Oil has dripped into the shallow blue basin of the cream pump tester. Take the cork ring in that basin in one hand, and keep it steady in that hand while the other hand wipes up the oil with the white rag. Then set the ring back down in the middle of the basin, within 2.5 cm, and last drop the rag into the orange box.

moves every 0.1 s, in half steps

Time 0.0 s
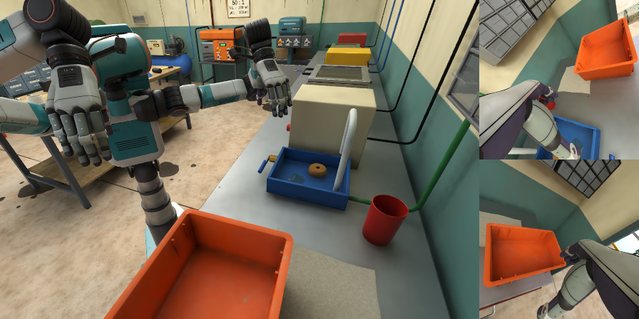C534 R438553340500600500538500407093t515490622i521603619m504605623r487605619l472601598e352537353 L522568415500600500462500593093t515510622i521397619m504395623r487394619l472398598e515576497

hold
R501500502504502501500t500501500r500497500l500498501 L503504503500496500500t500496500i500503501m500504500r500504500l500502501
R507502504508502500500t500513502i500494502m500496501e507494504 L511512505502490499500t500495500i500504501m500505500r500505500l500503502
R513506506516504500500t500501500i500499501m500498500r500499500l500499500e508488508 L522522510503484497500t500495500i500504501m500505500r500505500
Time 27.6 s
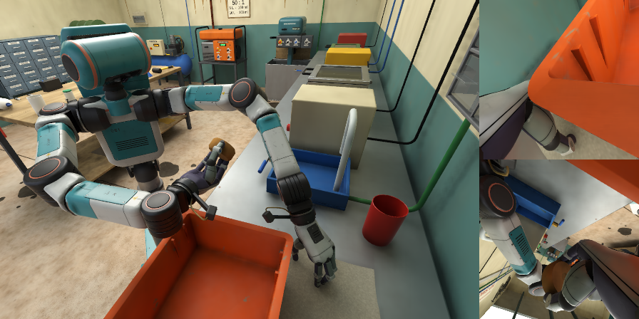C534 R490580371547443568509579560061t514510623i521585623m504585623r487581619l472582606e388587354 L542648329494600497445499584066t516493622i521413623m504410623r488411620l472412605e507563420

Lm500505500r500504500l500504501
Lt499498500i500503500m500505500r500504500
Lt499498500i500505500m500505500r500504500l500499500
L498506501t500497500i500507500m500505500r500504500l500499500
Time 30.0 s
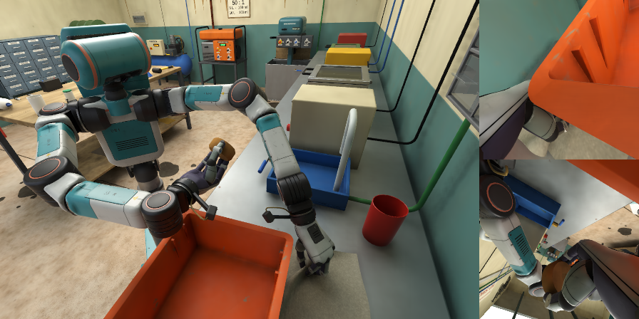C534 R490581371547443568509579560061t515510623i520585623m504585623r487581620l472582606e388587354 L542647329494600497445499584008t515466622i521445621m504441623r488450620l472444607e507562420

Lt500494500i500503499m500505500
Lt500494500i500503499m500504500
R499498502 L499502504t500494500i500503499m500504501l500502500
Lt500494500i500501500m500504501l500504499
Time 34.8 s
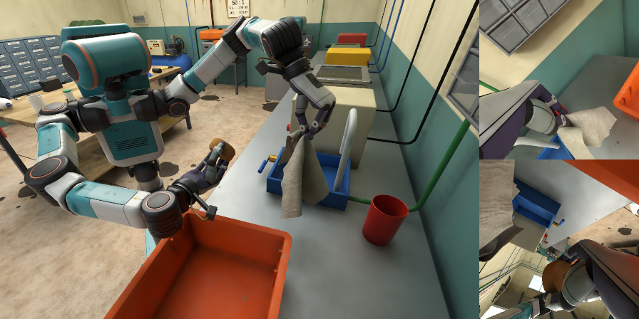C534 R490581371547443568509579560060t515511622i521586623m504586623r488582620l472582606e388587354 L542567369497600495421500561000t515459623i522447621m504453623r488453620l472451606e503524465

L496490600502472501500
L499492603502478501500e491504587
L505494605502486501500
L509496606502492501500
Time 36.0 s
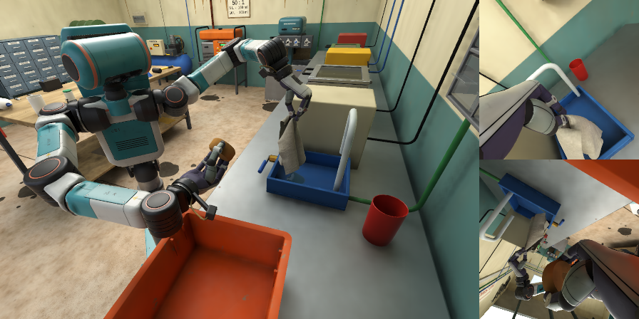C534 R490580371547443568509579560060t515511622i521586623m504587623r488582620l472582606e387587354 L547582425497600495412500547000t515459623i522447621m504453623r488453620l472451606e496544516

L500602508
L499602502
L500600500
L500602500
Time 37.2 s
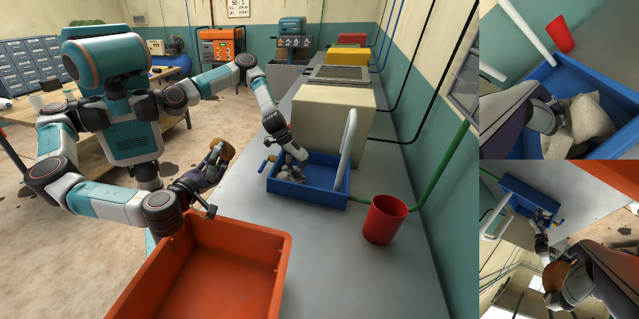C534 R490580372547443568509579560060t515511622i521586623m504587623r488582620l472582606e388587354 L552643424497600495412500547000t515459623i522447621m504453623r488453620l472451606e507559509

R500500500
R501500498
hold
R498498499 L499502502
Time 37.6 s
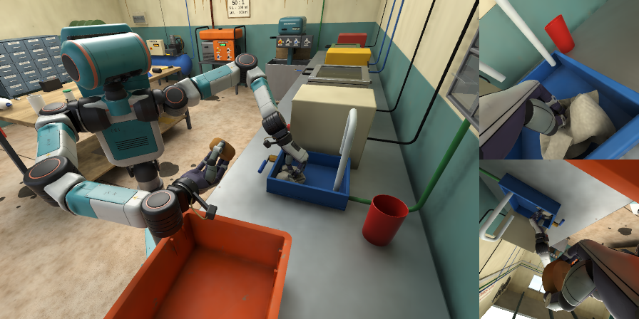C534 R490580371547443568509579560060t515511622i521586623m504587623r488582620l472582606e388587354 L552643423497600496412500547000t515459623i522447621m504453623r488453620l472451606e508560508

L498502524
R500500500 L494502552
L477500539
L459502499
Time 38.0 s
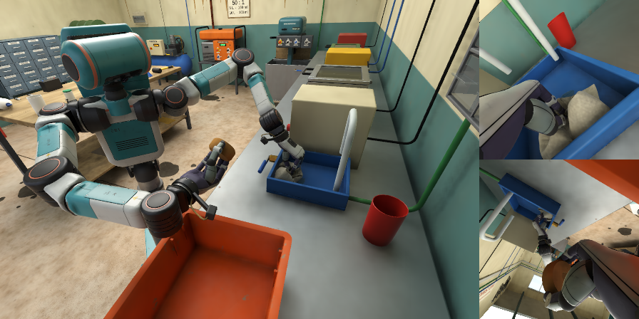C534 R490580371547443568509579560060t515511622i521586623m504587623r488582620l472582606e388587354 L549643430498600495412500547000t515459623i522447621m504453623r488453620l472451606e504555512

Rt498522495i498488500 L463502459
R500498500 L481498439
L504500439
R502500501 L526500449500500500500
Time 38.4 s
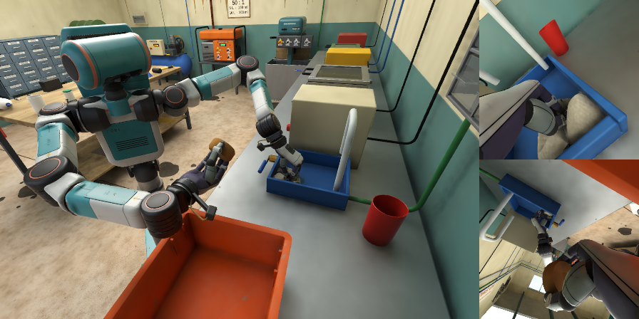C534 R490581371547443567509579560060t514511622i521586623m504587623r488582620l472582606e388587354 L547643417497600496412500547000t515459623i522447621m504453623r488453620l472451606e509561507

R499500502 L543500472
L553500494
L555500519
L549500542
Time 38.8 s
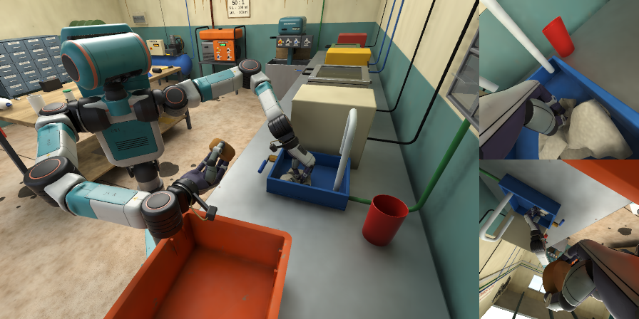C534 R490581371547443567509579560060t514511622i521586623m504587623r488582620l472582606e388587354 L558643418497600496412500547000t515459623i522447621m504453623r488453620l472451606e511564504

R499498502 L533500561
L514502570
R499498502 L492504562
L470502548
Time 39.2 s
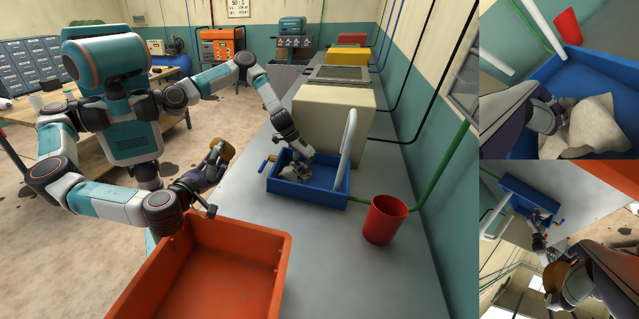C534 R490581372547443568509579560060t514511622i521586623m504587623r488582620l472582606e388587354 L559643431498600495412500547000t515459623i522447621m504453623r488453620l472451606e506557509

L454502525
L446502502
R499498502 L450502476
L458502457
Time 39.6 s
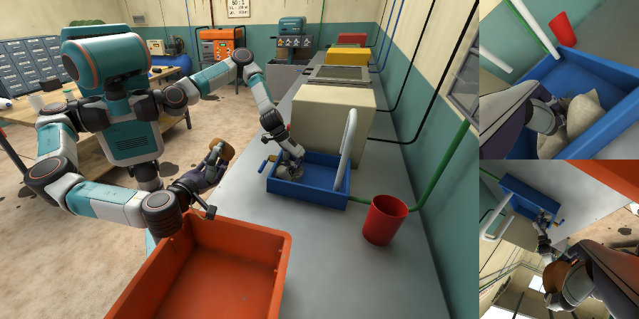C534 R490580371547443568509579560060t514511622i521586623m504587623r488582620l472582606e388587354 L549643430498600496412500547000t515459623i522447621m504453623r488453620l472451606e504555512

Rt500522496r500497500 L472500449
L487500447
L506500454
L521500462
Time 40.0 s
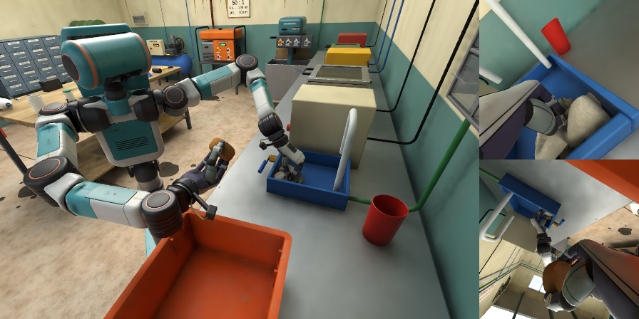C534 R490580371547443568509579560061t514511622i521586623m504587623r487582620l472582606e388587354 L549643420498600496412500547000t515459623i522447621m504453623r488453620l472451606e508560508

L531500477
L538500492
L541500511
L540500529
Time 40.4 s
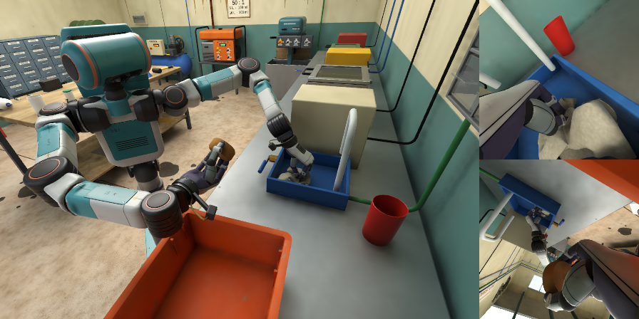C534 R490580371547443568509579560061t514511622i521586623m504586623r487582620l472582606e387587354 L557643420497600496412500547000t516459623i522447621m504453623r488453620l472451606e510563505

L529502545
L516502556
L497502557
L478504550
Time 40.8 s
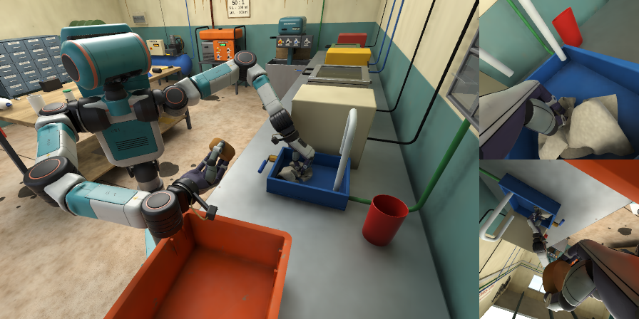C534 R490581371547443568509579560061t514511622i521586623m504586623r487582620l472582606e388587354 L559643431498600495412500547000t516459623i522447621m504453623r488453620l472451606e506557509

L458502532
L445502512
L445502483
L449502459
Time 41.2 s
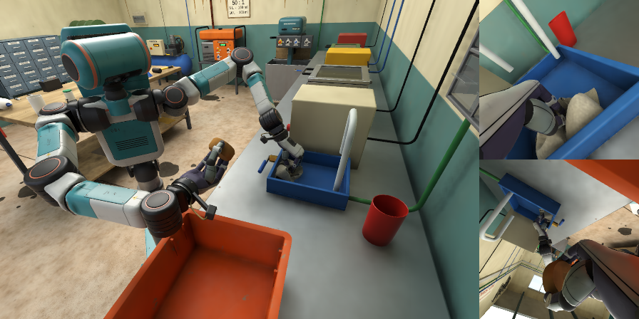C534 R490580371547443568509579560061t514511622i521586623m504586623r487582620l472582606e387587354 L549643431498600496412500547000t515459623i522447621m504453623r488453620l472451606e503554513

L464502443
L481500433
L503500435
L525500445
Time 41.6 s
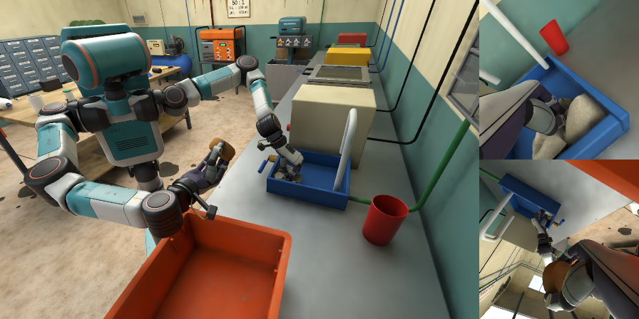C534 R490580371547443568509579560061t514511622i521586623m504586623r487582620l472582606e388587354 L547643418497600496412500547000t515459623i522447621m504453623r488453620l472451606e509561507

L542500468
L551500489
L554500517
L549502540
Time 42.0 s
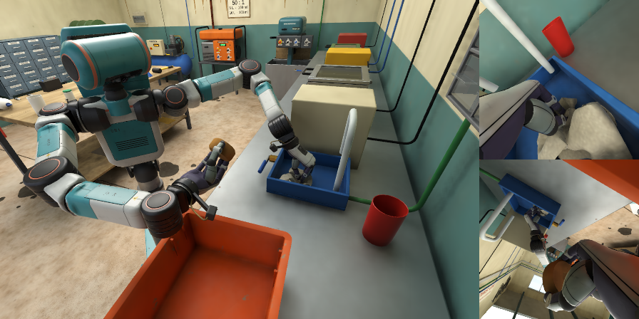C534 R490581371547443567509579560061t514511622i521586623m504586623r487582620l472582606e387587354 L558643418497600496412500547000t516459623i522447621m504453623r488453620l472451606e511565504

L533502561
R499498502 L514502570
L486502552
R499500498 L460504524
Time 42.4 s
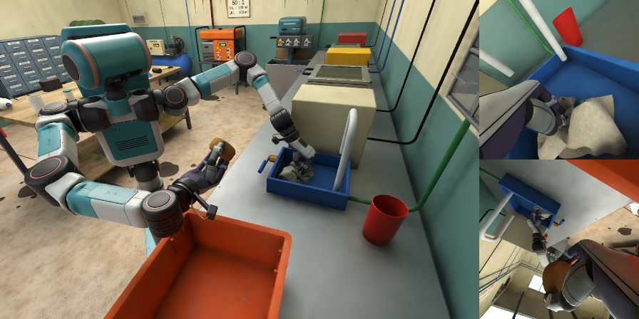C534 R490580371547443568509579560061t514511622i521586623m504586623r487582620l472582606e388587354 L559643430498600495412500547000t515459623i522447621m504453623r488453620l472451606e507558509

L463504507
hold
hold
hold
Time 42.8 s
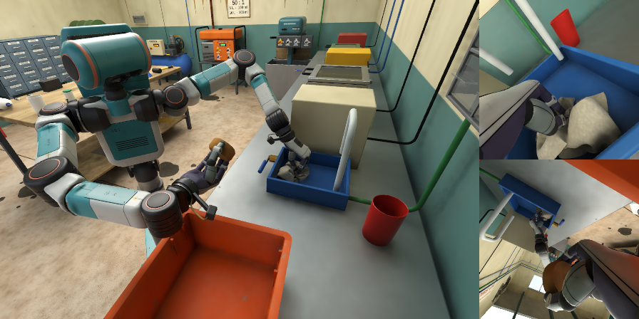C534 R490581371547443567509579560061t514511622i521586623m504586623r487582620l472582606e387587354 L556643430498600496412500547000t515459623i522447621m504453623r488453620l472451606e505556510

hold
L498482501
L498462501
L496436499
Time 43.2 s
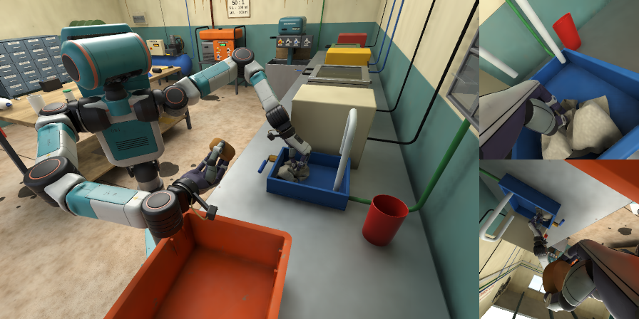C534 R490581371547443568509579560061t514511622i521586623m504586623r487582620l472582606e387587354 L556638430497600496412500547000t515459623i522447621m504453623r488453620l472451606e504554511

L496416499
L498402499
L498396501
R499498502 L499394502
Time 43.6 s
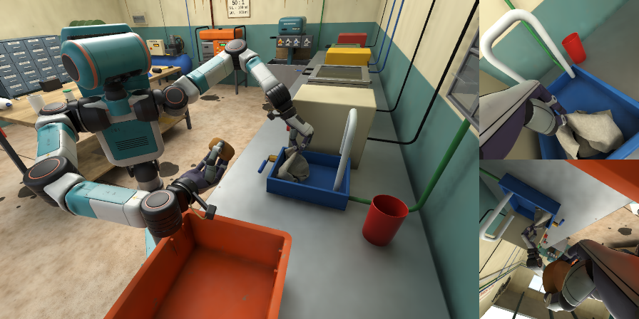C534 R489580372547443567509579560061t514511622i521586623m504586623r487582620l472582606e387587354 L555616430498600496412500547000t515459623i522447621m504453623r488453620l472451606e499546514

R501500498t501522496m500489499 L500396500
L501396498e485488510
R499498502 L499394498
L499396487
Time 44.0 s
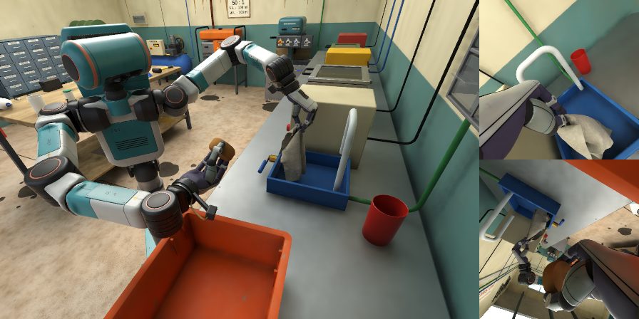C534 R490580371547443568509579560060t515511622i520586623m503586623r487582620l472582606e388587354 L555593429498600495412500547000t515459623i522447621m504453623r488453620l472451606e495543516

L497402472
L495412451
R500500500 L493424434500502500500e529484448
L490444416e530478434
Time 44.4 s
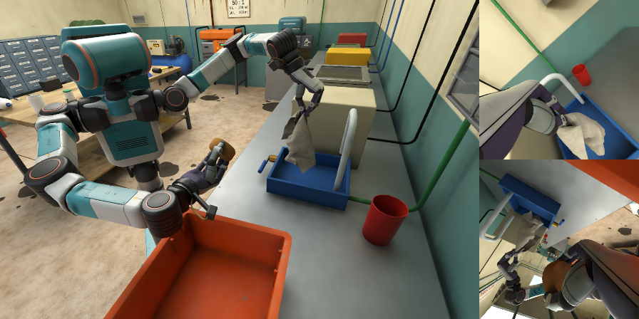C534 R490581371547443568509579560060t515511622i520586623m503586623r487582620l472582606e388587354 L554575418497600496412500548000t516459623i522447621m504453623r488453620l472451606e499540508

L488460406500502500500e529472425
L488476399e520466418
L488488397498502499500e510460416
L489496395e505460412
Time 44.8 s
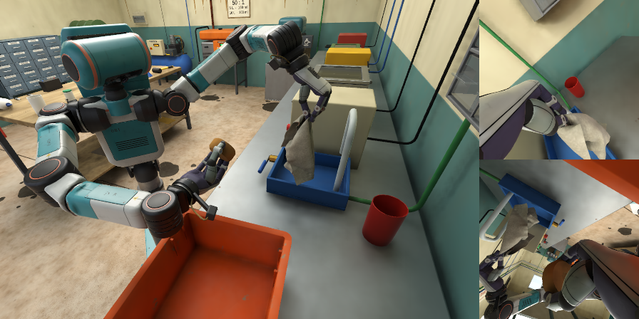C534 R490581371547443567509579560060t515511622i520586623m503586623r487582620l472582606e388587354 L552571395497600497413499549000t516459623i522447621m504453623r488453620l472451606e504532490

Rt499522495i500489500 L487500395496502499500e500462409
L486512397499504498500
L487522401
R499498502500500500500 L489538410496502499500
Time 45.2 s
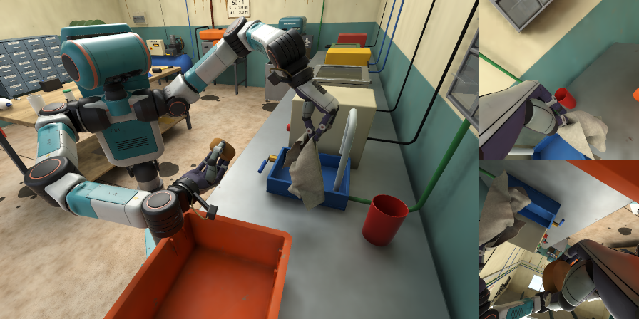C534 R490581372547443568509579560060t515511622i521586623m503587623r487582620l472582606e388587354 L549575374497600497414499550000t516459623i522447621m504453623r488453620l472451606e503525469

L491558419496502499500
R499498498 L493578436
L494590455
L497596474
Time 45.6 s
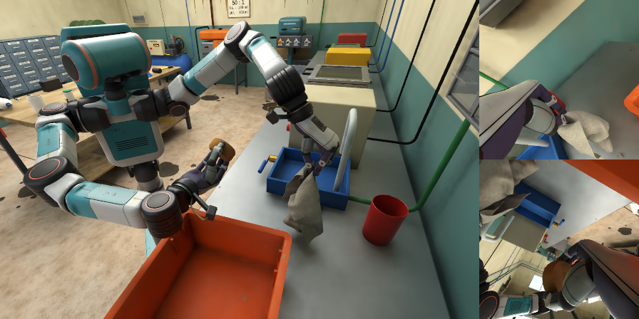C534 R490580371547443567509579561060t515511622i521586623m503587623r487582620l472582606e388587354 L547593361497600496414500551000t516459623i522447621m504453623r488453620l472451606e505528455

L499600489498502499500
R499500502 L501602498
L501602502e509524473
L499602504e516536478
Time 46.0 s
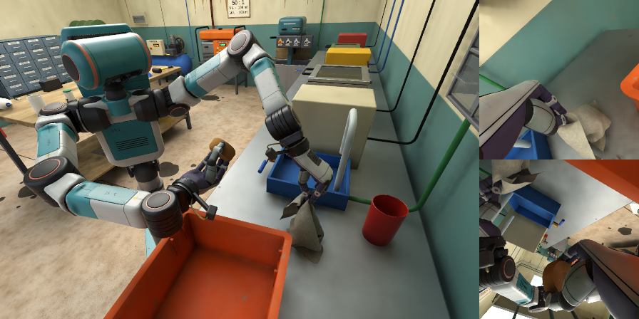C534 R490581371547443567509579560060t515511622i521586623m503587623r487582620l472582606e387587354 L547616360497600496414500552000t516459623i522447621m504453623r488453620l472451606e507534448

L499600504e524548482
Rt498522495m501489498 L499594502e518546478
L499584502
L498560499
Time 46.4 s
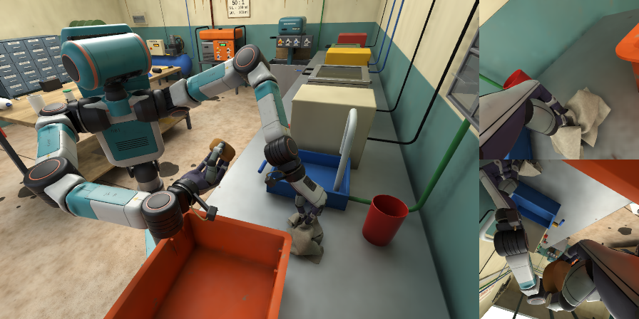C534 R490581371547443567509579561060t514511622i521586623m503587623r487582620l472582606e387587354 L547636360497600496414500552000t516459623i522447621m504453623r488453620l472451606e511543444

L499536502
R499498502 L499516502
L500506500
hold
